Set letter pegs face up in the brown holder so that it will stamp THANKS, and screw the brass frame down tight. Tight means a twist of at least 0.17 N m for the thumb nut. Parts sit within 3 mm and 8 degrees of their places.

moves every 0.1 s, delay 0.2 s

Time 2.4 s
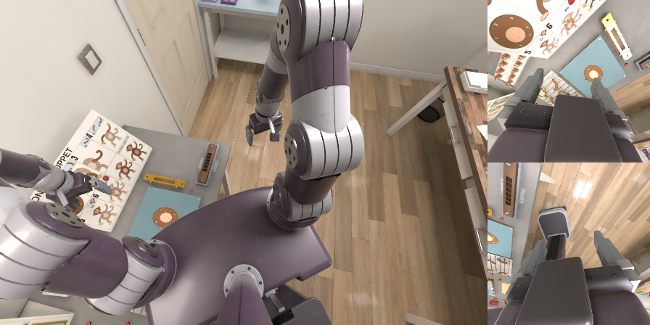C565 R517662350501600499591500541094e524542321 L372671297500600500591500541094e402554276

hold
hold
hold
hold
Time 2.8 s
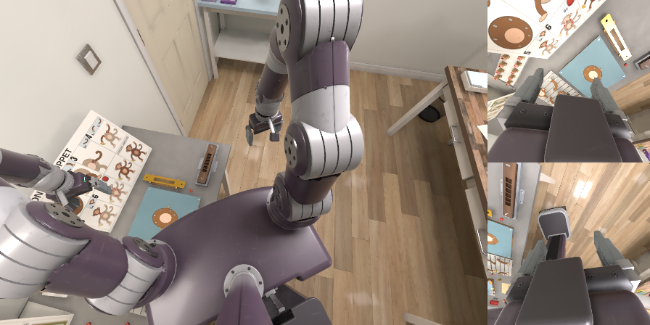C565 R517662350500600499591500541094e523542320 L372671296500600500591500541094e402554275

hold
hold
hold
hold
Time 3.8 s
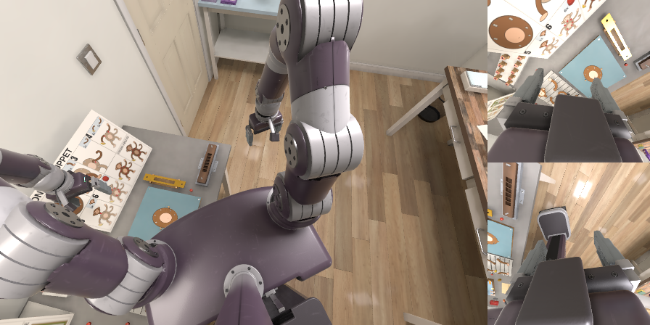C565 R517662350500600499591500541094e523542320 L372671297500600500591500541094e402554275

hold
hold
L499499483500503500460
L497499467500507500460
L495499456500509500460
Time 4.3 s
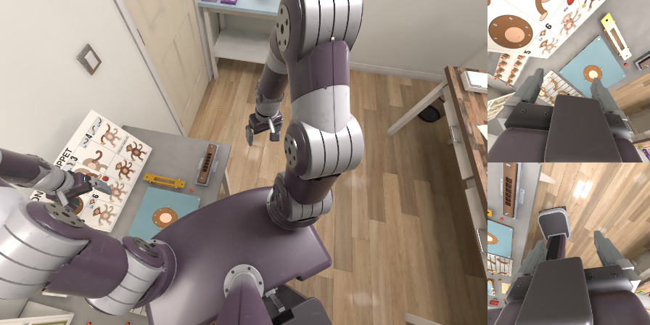C565 R517662350500600499591500541094e523542320 L372671297500600500591500541094e402554275

L493499451500510500481
L488499452500511500500
L483499455499512500500
L473499462499512501500
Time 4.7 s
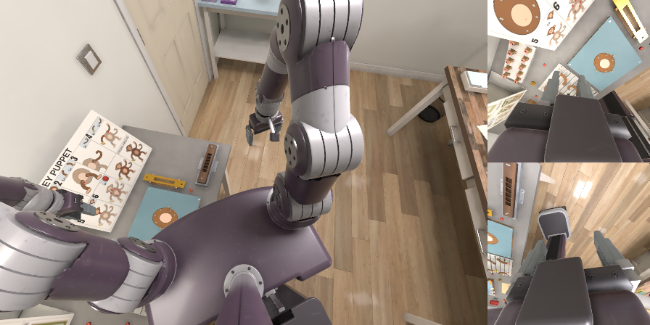C565 R517662350500600499591500541094e523542320 L371671282500600500595500532036e400552265

L465499468499511501500
L458499474499511500500
L454499478499511500500
L454499480499511501500
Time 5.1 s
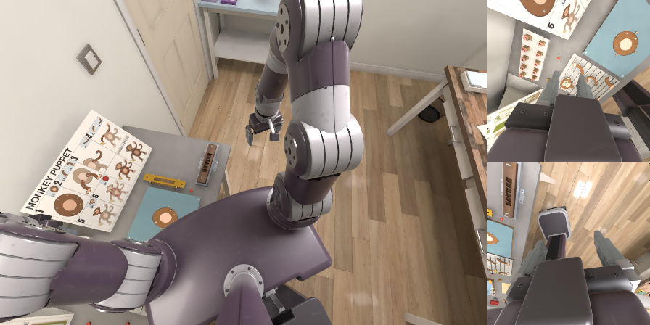C565 R517662350500600499591500541094e523542321 L359671263500600501599500513036e394553256

L457499482500510501500
L465499485500508501500
L476498489500505501500
L488498494499503502500
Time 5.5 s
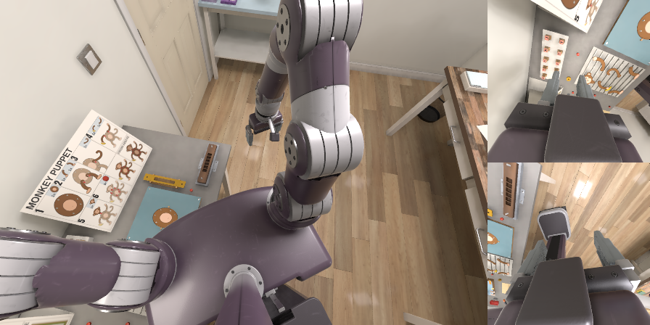C565 R517662350500600499591500541094e523542321 L343671256501600500600499499036e385560250

hold
L501498500500500501500
hold
hold
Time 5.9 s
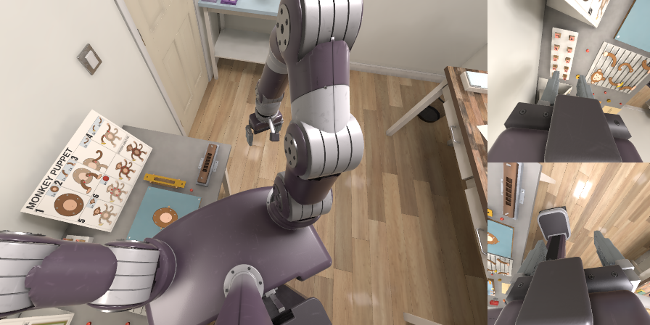C565 R517662350500600499591500541094e524542321 L334671252500600500600500492036e382563249

L501500499
R501503499e500503500 L501503500e499503500
R502508500e500509500 L502508500e500509500
R502514500e500515500 L502513500e500515500
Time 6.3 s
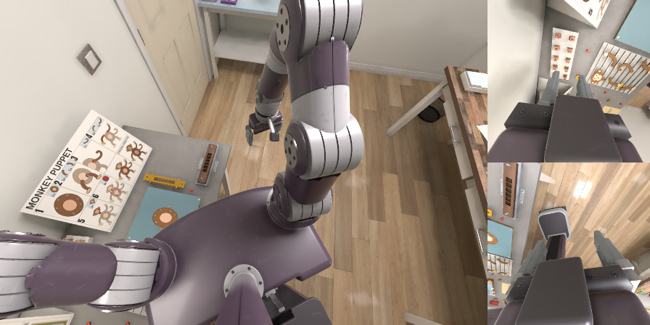C565 R517662350500600499591500541094e523542321 L333671252500600500600500492036e382563249

R502520499e500520501 L501518500e499520500
R501525499e499523504 L501524499e498524500
R501525500e499524504 L501524499e498524500
R501521500e500522501 L501521500e500521500
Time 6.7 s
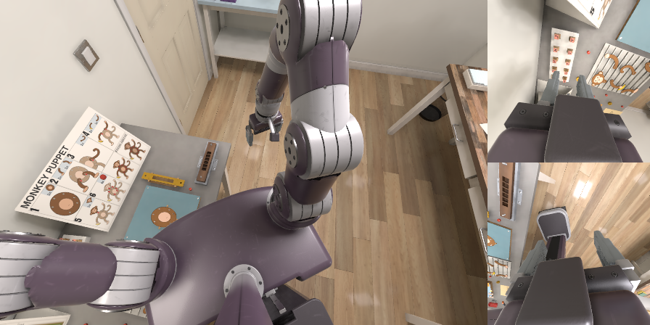C565 R517663350500600499591500541094e523542321 L333672252500600500600500492036e382564249

R501519500e500520499 L502519500e500520500
R502520499e500520500 L502519499e500520500
R502519499e500520499 L502518499e500520500
R502519499e500520499 L501518500e500520500
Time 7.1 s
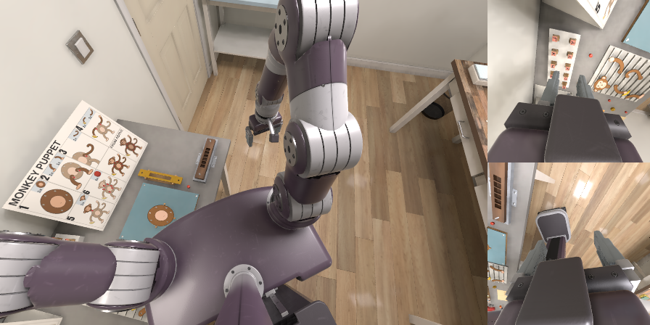C565 R517664350501600499591500541094e523543322 L334673252500600500600500492036e381565249

R501520500e500520500 L501519500e500520500
R501520500e500521501 L501519499e500521500
R501519500e500520499 L501518499e500520500
R502520499e500520499 L501519500e500520500
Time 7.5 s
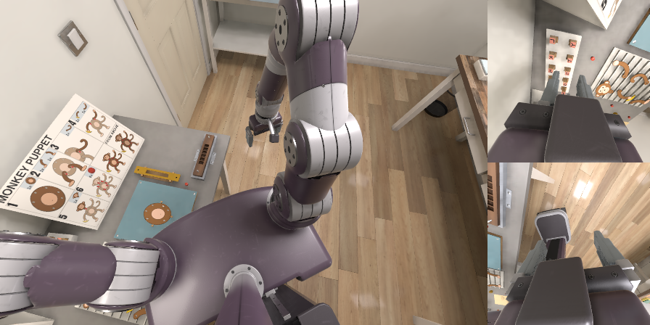C565 R517664350500600499591500541094e523543322 L333673252500600500600500492036e381565249

R502520499e500520500 L502519500e500521500
R501519499e500520499 L501518499e500520500
R501519500e500520499 L501518499e500520500
R501516500e501518497 L502516500e501519500
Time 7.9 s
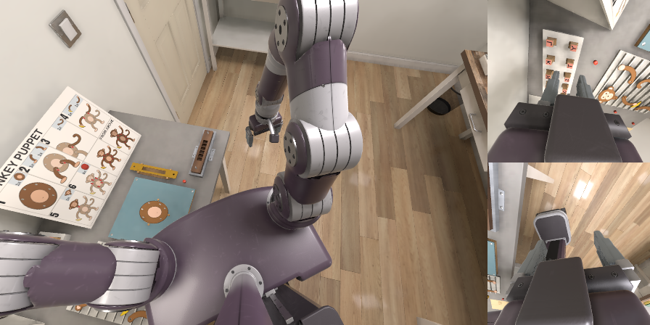C565 R517664350501600499591500541094e523544322 L333673252500600500600500492036e381566249

R501511500e501514495 L501510500e503514500
hold
R502501499 L502500499
hold
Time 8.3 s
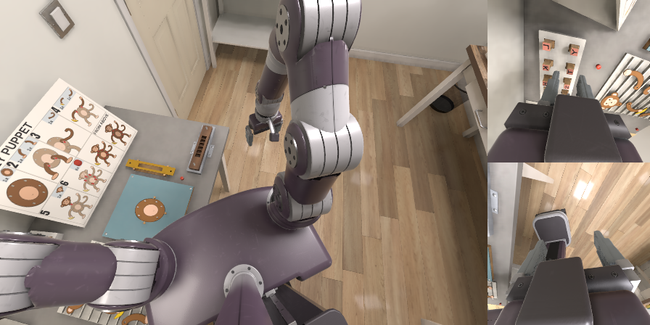C565 R517662350500600499591500541094e523542321 L333671252500600500600500492036e382563249

hold
hold
hold
hold
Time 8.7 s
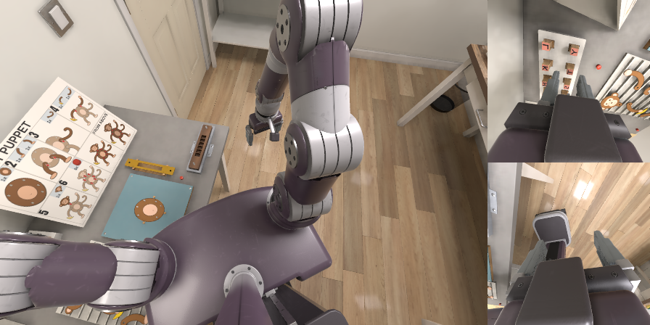C565 R517662350500600499591500541094e523542321 L333671252500600500600500492036e382563249

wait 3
L501499500
hold
hold
L502509499
L503518499
L502521499
L502518498
L501510498
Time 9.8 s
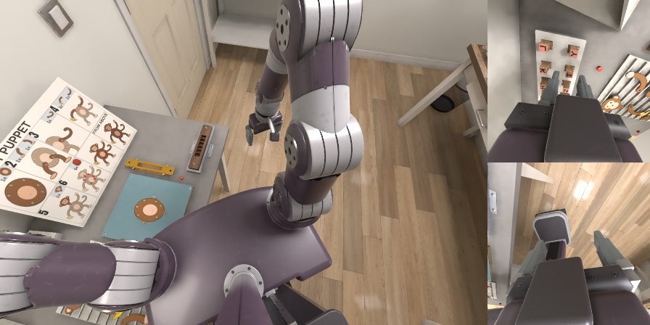C565 R517662350500600499591500541094e523542321 L334675252500600500600500492036e380566249

hold
L502499500
L502499500500500500464
hold
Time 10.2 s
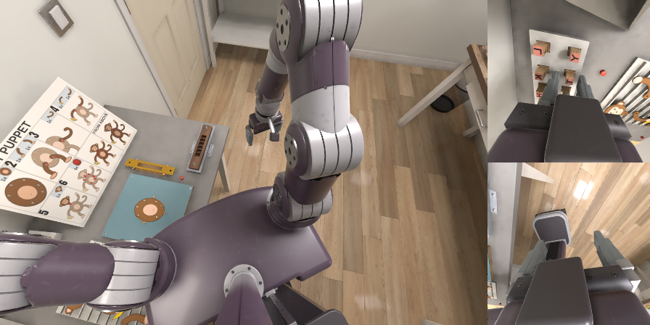C565 R517662350501600499591500541094e523542321 L334681252500600500600500492036e379569249

hold
hold
hold
hold
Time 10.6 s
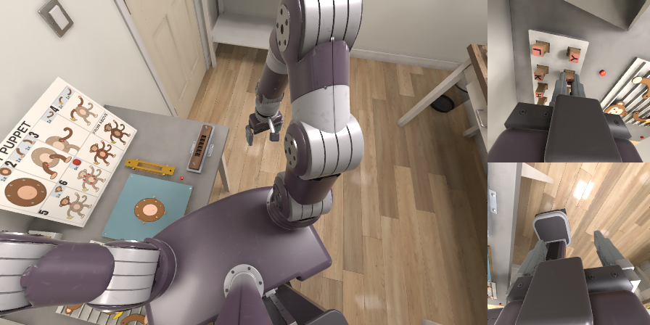C565 R517662350500600499591500541094e523542321 L334681252500600500600500492013e379569249

L501481500
L502464500
L505461501
L510469504
L519482509500501500500
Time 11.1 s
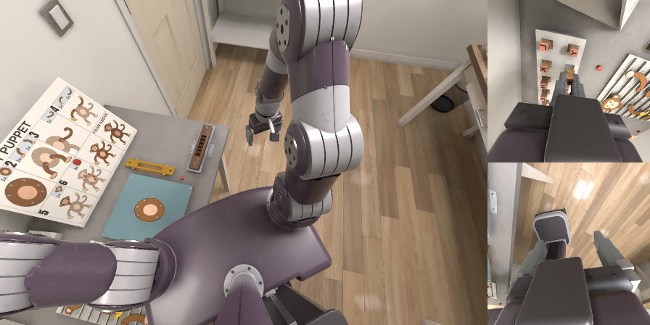C565 R517662350501600499591500541094e523542321 L334672252500600500600500492013e382564249

L529493515
L539498521
L547498525500501499500
L550498527
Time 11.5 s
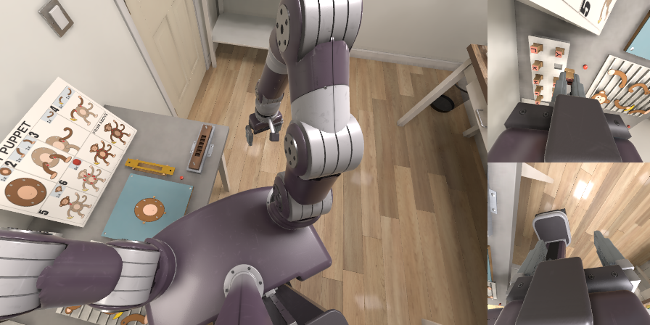C565 R517662350501600499591500541094e523542321 L343665257499600500600501491013e389556251

L550499527501502500500
L548499529
L546499532500501499500
L544500535500501499500
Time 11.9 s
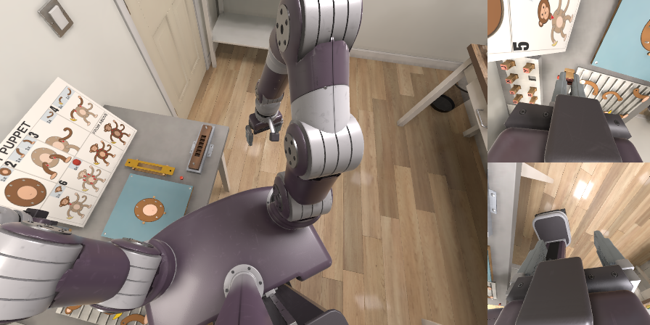C565 R517662350501600499591500541094e523542321 L363665269498600500599502489013e399549257

L542500538501502499500
L541499539
L541499539501501499500
L541499539501501499500
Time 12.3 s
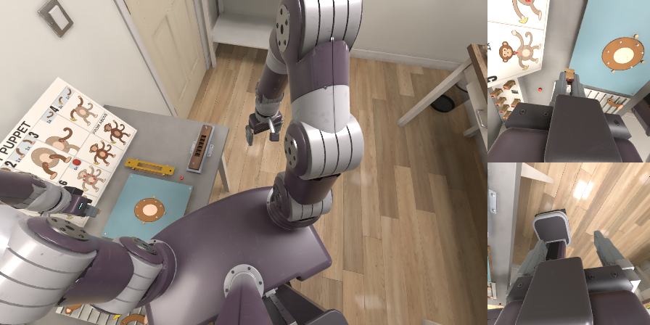C565 R517662350501600499591500541094e523542321 L381665285498600499599502487013e409546266

L540499539
L540499539501501499500
L540499540501502499500
L540499540
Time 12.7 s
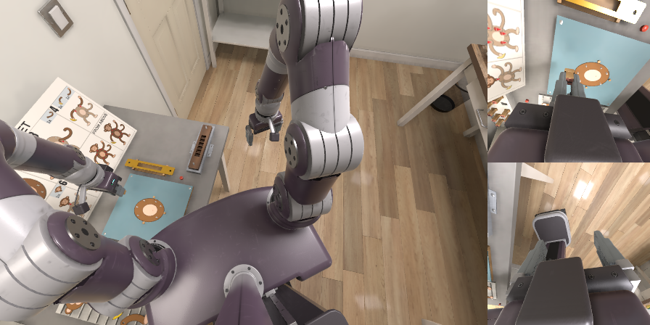C565 R517662350501600499591500541094e523542321 L398665301498600499599502486013e418545275

L540500539
L540500539501501498500
L540499539501502499500
L540499540
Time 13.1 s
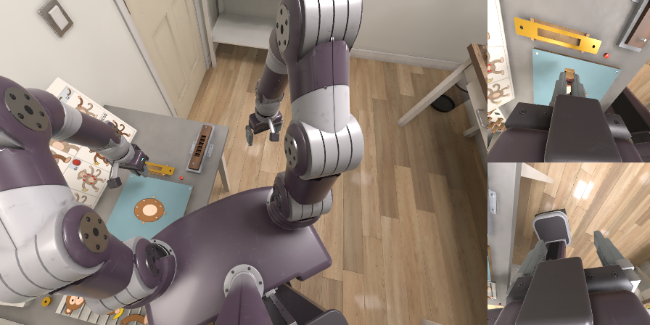C565 R517662350501600499591500541094e523542320 L415665319498600499599501485013e428547285

L540499540501501499500
L540499540
L540499539501501499500
L540499539501502499500
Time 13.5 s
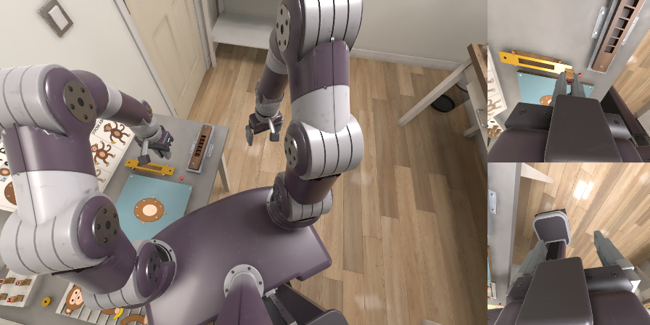C565 R517662350500600499591500541094e523542320 L431665336498600499598501483013e437551294

L540499539
L538501537501501499500
L533503533
L522510523
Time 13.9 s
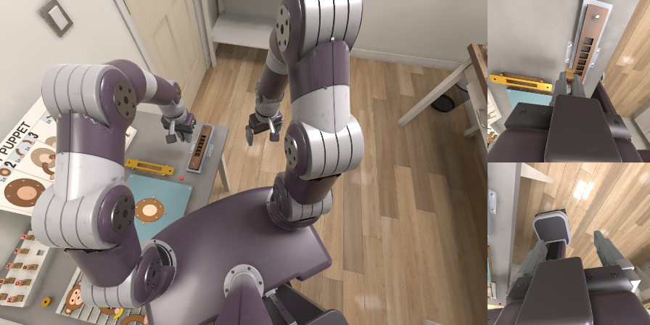C565 R517662350500600499591500541094e523542320 L446665351499600499598501481013e446557302

L512517512
L504522504
L501521500
L500513499501501500500
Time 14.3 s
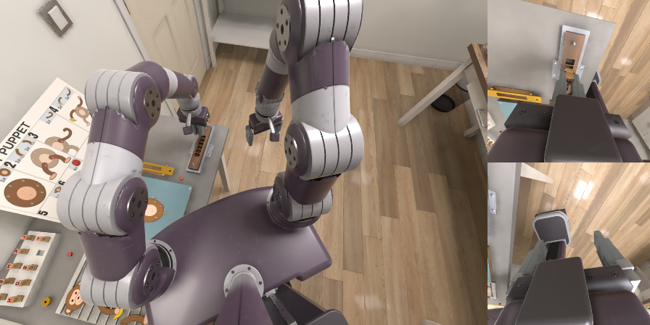C565 R517662350500600499591500541094e522542320 L456669361499600499598501481013e451566309

L500504499
hold
L499499499
hold
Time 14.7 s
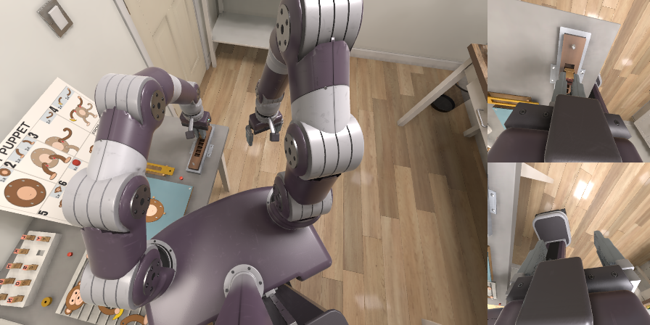C565 R517662350500600499591500541094e523542320 L456676361499600500598501480013e452570311

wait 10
L498499498
hold
hold
hold
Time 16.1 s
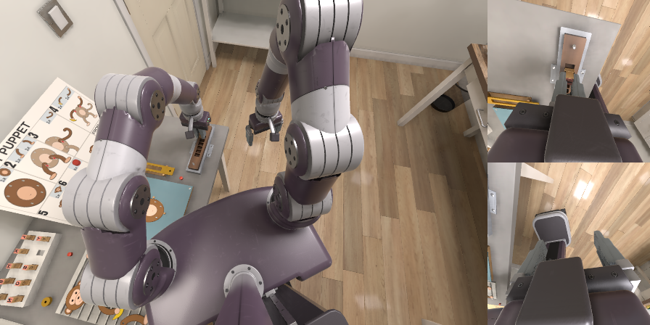C565 R517662350500600499591500541094e523542320 L456676361499600500598501480013e452570311

L500500501
L501501504500499499500
hold
hold
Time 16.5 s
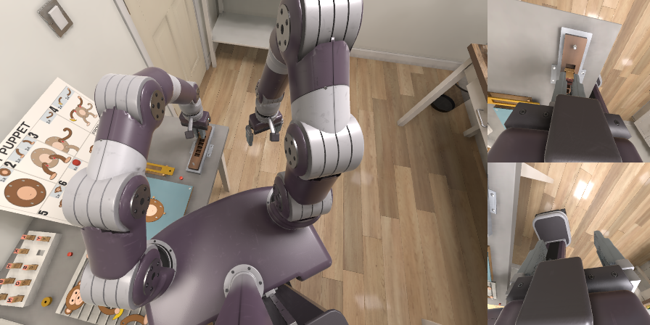C565 R517662350500600499591500541094e523542320 L456676362499600500598501480013e451570311

hold
hold
hold
hold
hold
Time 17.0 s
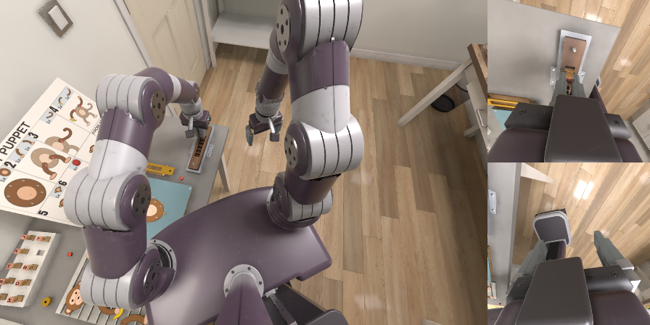C565 R517662350500600499591500541094e523542320 L456676362500600500598500481013e451571312

L500500499
L500501499501501500500
L500503499
L500504499
L499504499
L499504499
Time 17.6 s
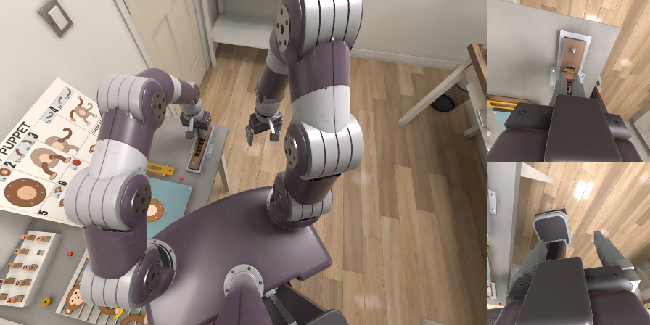C565 R517662350500600499591500541094e523542320 L456677363500600501598500480013e451571312

L500504499
L499506499
L499505499
L500504499
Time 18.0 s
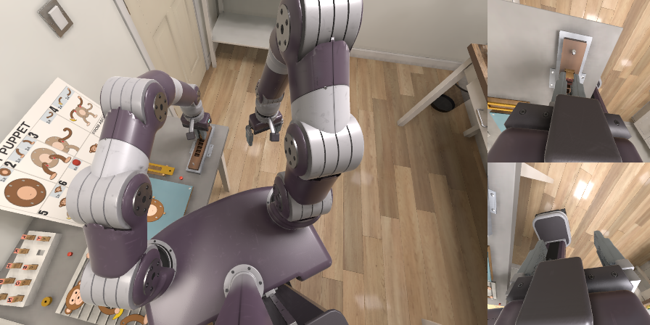C565 R517662350500600499591500541094e523542320 L456679363500600500598500480013e451573313

L500502499
hold
hold
L499500499500500500523
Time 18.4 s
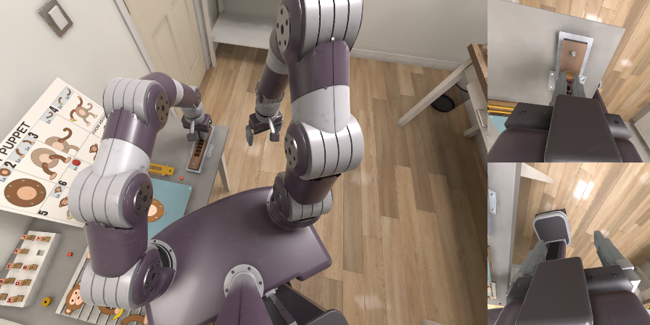C565 R517662350500600499591500541094e523542320 L456681363500600501598500480013e452574313

hold
hold
hold
L500491498
L499477498
